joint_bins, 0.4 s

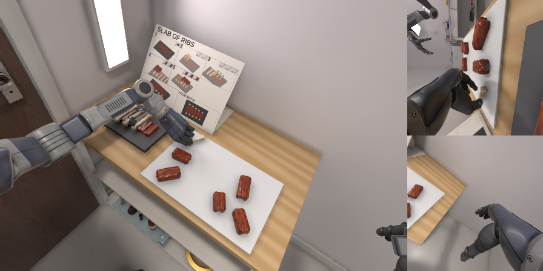R joints 76 71 -48 105 68 -99 12, 445 -390 262, 0 0 -100, 100 0 0, 96, tips 15 -12 123, 21 106 124, 4 106 125, -13 107 122, -28 104 102. L joints 36 52 -53 54 94 -78 -137, 608 157 37, 58 -37 -73, 51 86 -3, 12, tips 15 -28 124, 15 -66 125, 6 -44 74, -10 -40 66, -21 -39 60. Torso joints 528. Base. Camera 155 -128 669, 59 29 -75, 56 -82 12

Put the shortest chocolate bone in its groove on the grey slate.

128 128 128 128 128 128 128 255 128 128 128 128 128 128 128 128 128 128 128 128 128 128 128 126 125 129 123 127 130 122 32 128 128 128 128 128 128 128 128 128 128 128 128 128 128 128 128 128 128 128
